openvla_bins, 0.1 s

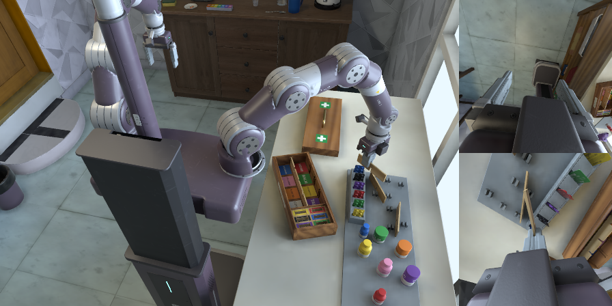R 482 31 1208, 6 68 73, -85 41 -31, 3. L -261 -356 1354, 7 69 72, 96 15 -24, 94. Base. Camera 1045, -7 -69 -72

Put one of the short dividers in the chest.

116 128 128 127 118 118 0 128 128 128 128 128 128 255 128 128 128
